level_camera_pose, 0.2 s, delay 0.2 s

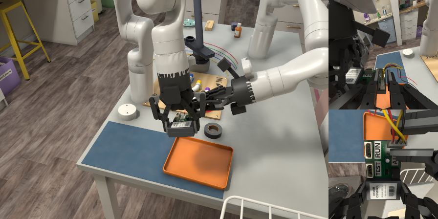R 45 470 484, 16 94 -31, 96 -22 -17, 64. L 92 462 564, -91 41 9, 23 29 93, 17. Camera 670, 0 65 76, 100 0 0
R511618371516594469596478483064 L523616391409541509523529593017

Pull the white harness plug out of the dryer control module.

R511617371516594469596478483055 L525614391409541509523529593017
